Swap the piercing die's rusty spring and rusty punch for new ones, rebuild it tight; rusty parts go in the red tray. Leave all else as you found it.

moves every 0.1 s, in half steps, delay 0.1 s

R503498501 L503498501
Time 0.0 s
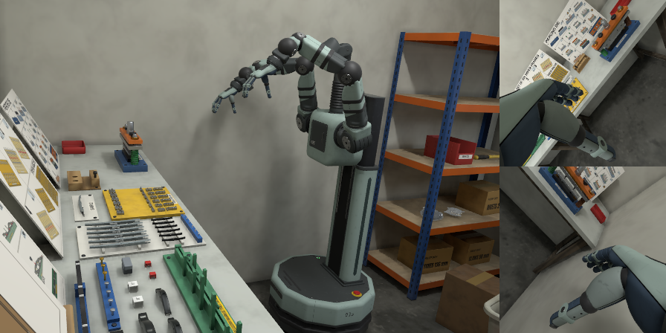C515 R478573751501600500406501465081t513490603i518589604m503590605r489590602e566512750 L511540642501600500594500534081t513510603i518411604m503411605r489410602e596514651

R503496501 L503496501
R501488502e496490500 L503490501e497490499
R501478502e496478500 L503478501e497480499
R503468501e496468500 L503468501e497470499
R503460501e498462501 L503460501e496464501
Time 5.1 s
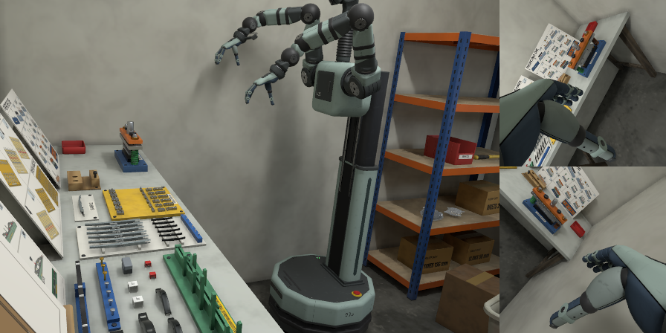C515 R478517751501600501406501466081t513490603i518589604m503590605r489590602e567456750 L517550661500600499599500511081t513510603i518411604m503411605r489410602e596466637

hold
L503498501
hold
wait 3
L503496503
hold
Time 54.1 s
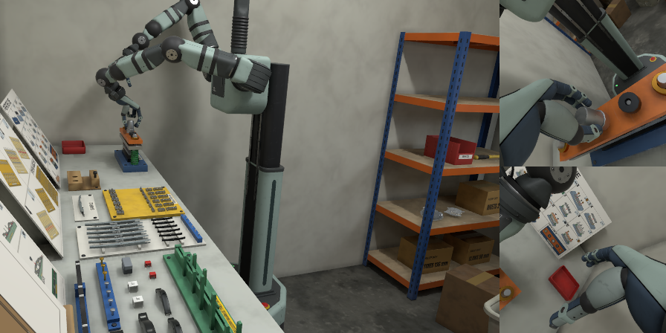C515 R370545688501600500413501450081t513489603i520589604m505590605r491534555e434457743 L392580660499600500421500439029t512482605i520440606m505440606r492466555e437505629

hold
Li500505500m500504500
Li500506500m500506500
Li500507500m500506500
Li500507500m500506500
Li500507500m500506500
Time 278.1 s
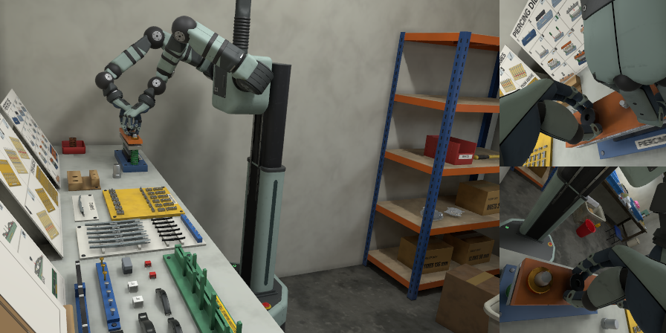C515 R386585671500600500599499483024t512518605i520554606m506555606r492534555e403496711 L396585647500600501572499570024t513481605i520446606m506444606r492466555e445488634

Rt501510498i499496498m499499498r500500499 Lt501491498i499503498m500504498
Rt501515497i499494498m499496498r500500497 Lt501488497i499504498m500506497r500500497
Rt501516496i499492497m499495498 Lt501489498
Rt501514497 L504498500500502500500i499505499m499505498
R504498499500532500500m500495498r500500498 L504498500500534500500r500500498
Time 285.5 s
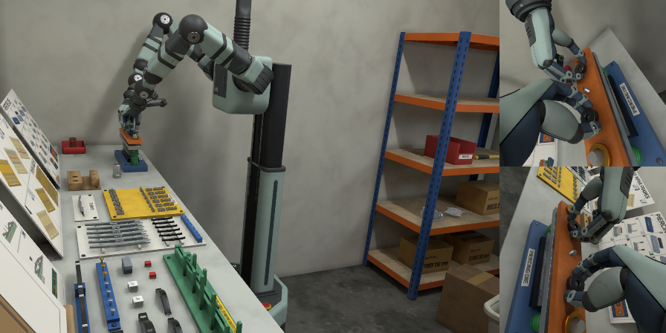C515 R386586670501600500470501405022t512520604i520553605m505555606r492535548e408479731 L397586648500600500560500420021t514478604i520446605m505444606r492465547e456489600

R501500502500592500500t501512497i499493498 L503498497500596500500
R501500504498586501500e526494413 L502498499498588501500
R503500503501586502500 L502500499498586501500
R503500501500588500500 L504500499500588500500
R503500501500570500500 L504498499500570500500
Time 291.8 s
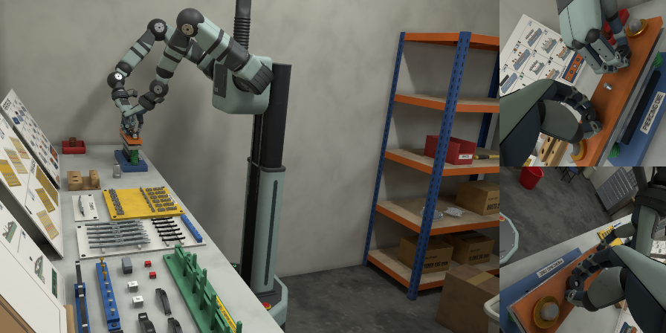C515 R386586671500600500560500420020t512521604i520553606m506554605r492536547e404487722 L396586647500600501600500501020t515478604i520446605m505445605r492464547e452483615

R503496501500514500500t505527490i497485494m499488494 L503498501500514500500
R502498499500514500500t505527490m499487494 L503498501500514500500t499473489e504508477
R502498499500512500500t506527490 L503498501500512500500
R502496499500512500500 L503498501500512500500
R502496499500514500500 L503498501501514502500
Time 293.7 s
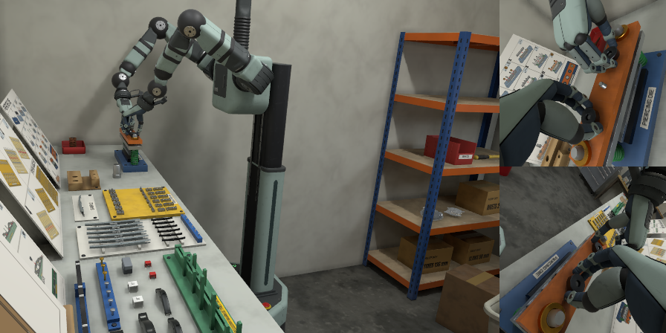C515 R386586671501600500546500411024t511519604i520555606m505556605r492536547e405485724 L396586647500600501599500485024t514480605i520444605m504444605r492464547e454484609

Rt501494500i500508500m500507500r500499503 Lt499506500i500492500m501493500r500501503
Rt501493500i500511499m500508500r500499504 Lt499508500i500491500m501491500r500501504
Rt501497500i500507500r500499504 Lt499505500m501494500r500501505
R504498499i500502500r500499505 Lr500501505
Rt500501500
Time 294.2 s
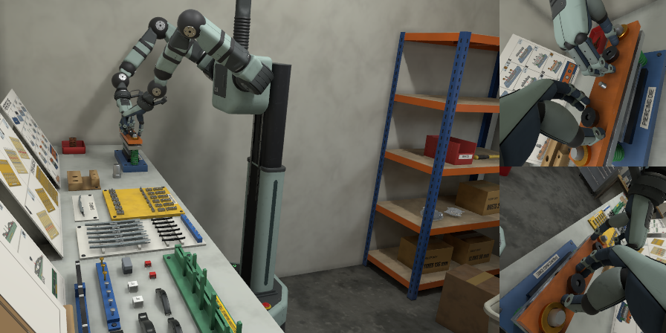C515 R386586671501600500546500411039t513513604i519566605m505565605r492535552e405486724 L396586647500600501599500485040t513487605i520435605m505435606r492466553e454484609

Rr500499504 Lr500500503
Lt500499500
R502494499 L503494501
R503480501 L503480501
R501464502 L503464497500498500500
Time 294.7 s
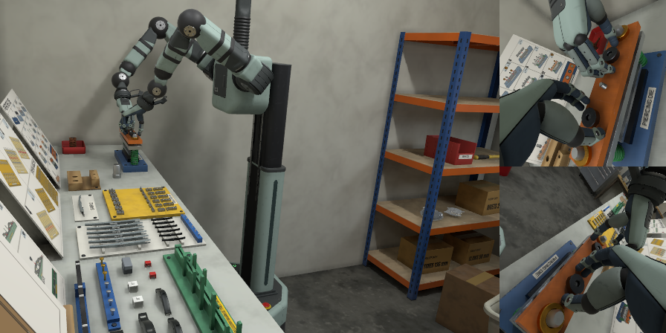C515 R386584671501600500546500411038t513514604i520565606m505565605r492534556e405484725 L396584648500600501599500485040t513487605i520435605m505435606r492466556e454483610

R488454509500504500500 L501458480500496500500
R477452513500512500500 L499464464500488500500
R475462512500534500500 L497480452500464500500
R475472512500556500500 L494494446500442500500
R472472517499570503500 L493504436500426500500
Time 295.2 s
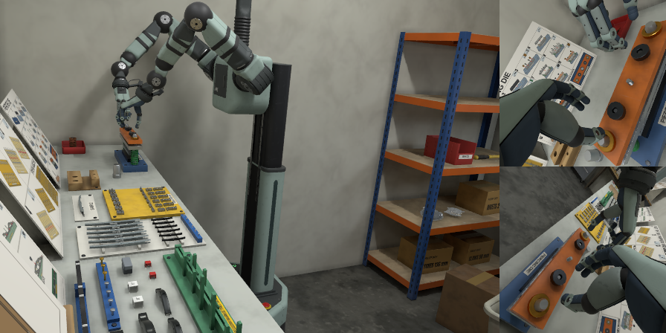C515 R380574673501600500523500403038t513514604i520565606m505565605r492534556e409478731 L395577637500600501599500511039t513487605i520435605m505435606r492466556e458478610

R467468519499578503500 L490512424500420500500
R463466521500580500500 L492520417500418500500
R459464520500580500500 L493526419499418498500
R457462521500580500500 L494530434499428498500
R455460522501580502500 L495536453500444500500
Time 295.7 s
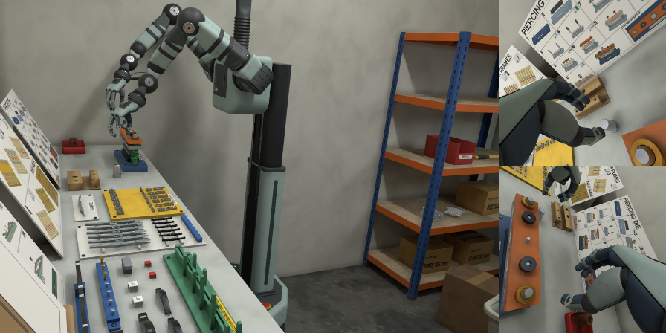C515 R371566679501600500458500409038t513514604i520565606m505565605r492534556e416470736 L392582619500600500571500571039t513487605i520435605m505435606r492466556e452482616

R457462521501578502500 L497542465498466501500
R460462520499574503500 L499548470498484501500
R469470514498560501500 L501556476500494500500
R478478510500542500500 L501560485e480552488
R490488506500522500500 L501552491
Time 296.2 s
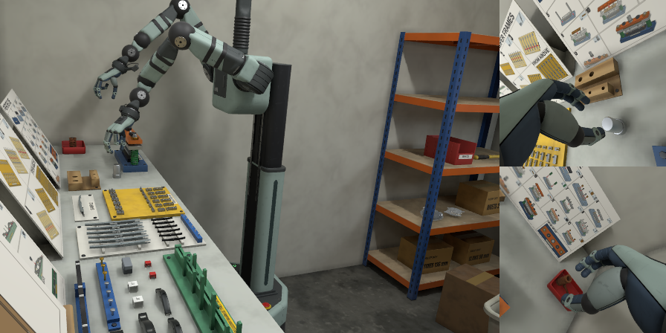C515 R360557684500600499412500453038t513514604i520565606m505565605r492534556e425463730 L392595611501600500553499585039t513487605i520435605m505435606r492466556e445494618

L501536497
L503516501499500503500
hold
hold
hold
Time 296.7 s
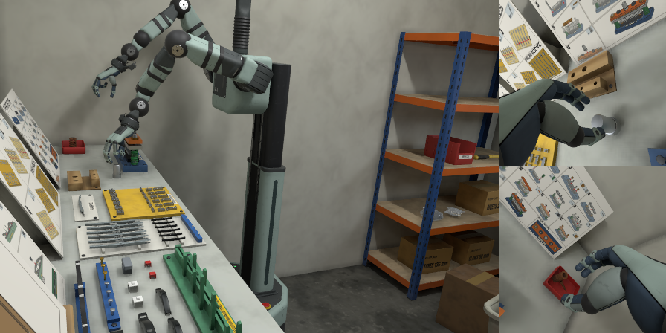C515 R359557684500600499409500459038t513514604i520565606m505565605r492534556e426463728 L391602610500600500553500585039t513487605i520435605m505435606r492466556e443500617

hold
L502500499
L504510500
L506522500499500498500
L506530500
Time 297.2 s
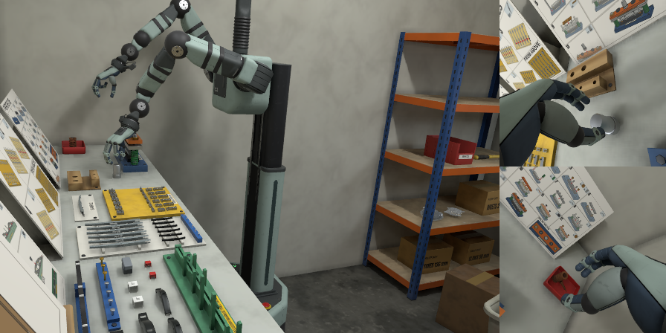C515 R359557684500600499409500458038t513514604i520565606m505565605r492534556e426463728 L392604610500600500553500585039t513487605i520435605m505435606r492466556e442502617

L506534500
L504528499
L502520499
L503510501
hold
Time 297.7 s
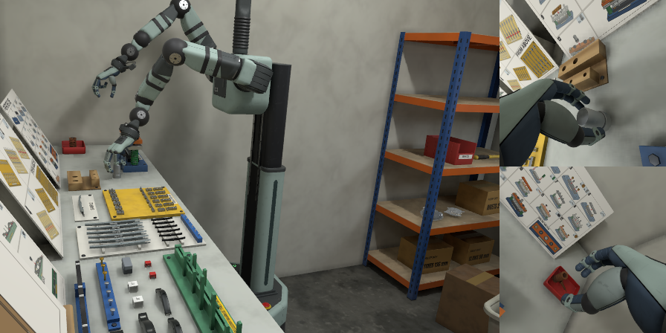C515 R359557684500600499409500458038t513514604i520565606m505565605r492534556e426463728 L392611610501600500553500585039t513487605i520435605m505435606r492466556e440508618

hold
hold
L502498499
hold
hold
L502496499
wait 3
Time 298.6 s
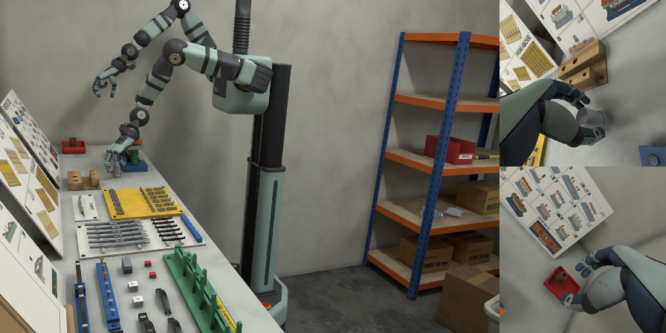C515 R359557684500600499409500458038t513514604i520565606m505565605r492534556e426463728 L392611610500600500553500585039t513486605i520435605m505435606r492466556e440507618

Lt500496500i500503500m500504500
Lt500495500i500505500m500506500
Lt500495500
Lt500495500i500505500m500506500
Lt499495500i500505500m500506500
Lt499500500i500505500m500506500
Li500505500m500506500
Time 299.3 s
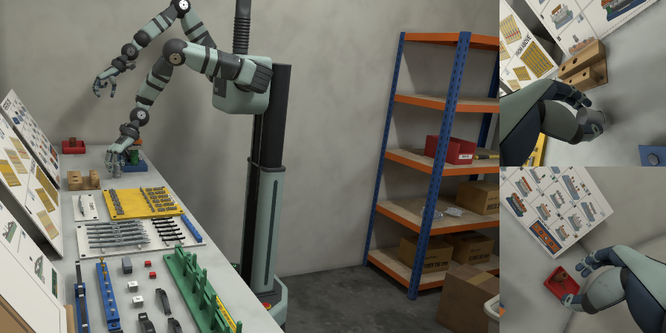C515 R359557684500600499409500458038t513514604i520565606m505565605r492534556e426463728 L392611610500600500553500585026t513481605i520442605m505443606r492466556e440507618

Li500505500m500506499
Li500505500m500501499
Li500505500
Li500505500
Lt501494499i499502499m500503499
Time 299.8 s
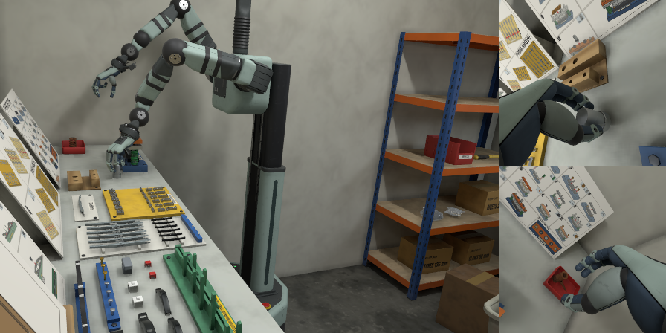C515 R359557684500600499409500458038t513514604i520565606m505565605r492534556e426463728 L392611610500600500553500585022t512482605i520449606m505447605r492466556e440507618

Lt501489498i499503499m500505499r500500498
Lt501490498m500504499
Lt501490498i499504499r500500497e501508491
Lt501489498i499505498m500504498e503514480
Lm500505498r500500498e503520475
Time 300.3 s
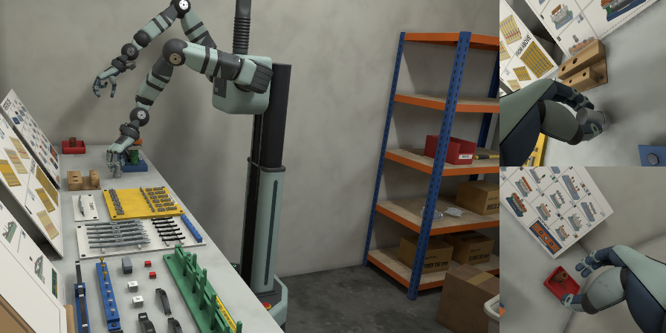C515 R359557684500600499409500458038t513514604i520565606m505565605r492534556e426463728 L392611610500600500553500585019t513480605i520449606m505448605r492466553e441508616

L504490499r500500498
L504468499r500500498
L501438504t500489497r500500498
L502408510t500487497i499506498m500506498r500500498e521440492
L502392523t500486496m500507497r500500498
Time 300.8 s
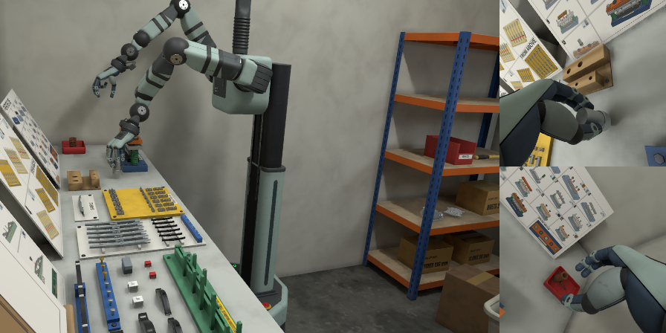C515 R358557684500600499409500458038t513514604i520565606m505565605r492534556e426463728 L392602610500600500553500585019t513480605i520449605m505448605r492466550e444501613

L503392535502502499500t501485496i499507498r500499498
L502406555502506499500
L499424575500510500500
L499444592500512500500r499499499
L499460603500514500500
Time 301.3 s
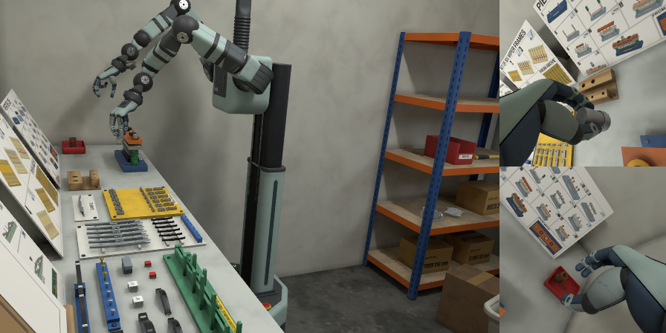C515 R359557684500600499409500458038t513514604i520565606m505565605r492534556e426463728 L392579622500600500557500582018t512479604i520449605m506448605r492465548e448488618

L499470608500514500500
L499476608500514500500
L500486601500512500500
L501500585500510500500
L501512559e487524537
